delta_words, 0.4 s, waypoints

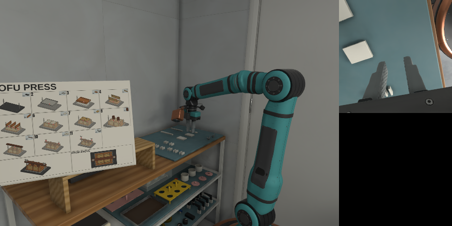R 132 398 1294, -1 100 0, 69 1 -72, 28. Base. Camera 489, 0 22 98, 100 -1 0

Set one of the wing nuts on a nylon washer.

R right 127 down 26 away 59 ccw 6 B500500500
